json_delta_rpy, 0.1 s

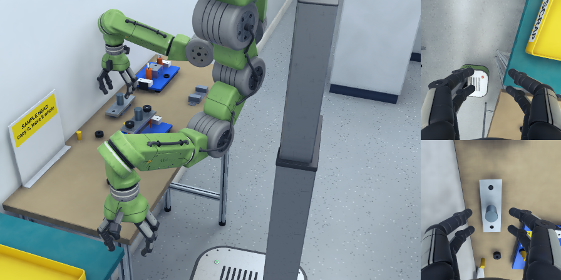R 534 -194 958, 0 0 -100, -99 10 0, 65, tips 19 -41 146, 18 40 146, -18 40 146, -18 -40 146. L 223 505 986, 0 0 -100, 100 6 0, 60, tips 18 38 147, 18 -38 147, -18 -38 147, -18 38 147. Base. Camera -123 1251 1836, 18 -80 -57, -97 -23 2

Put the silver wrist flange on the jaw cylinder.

{"right": {"position": {"x": -0.5, "y": -1.1, "z": -9.6}}}
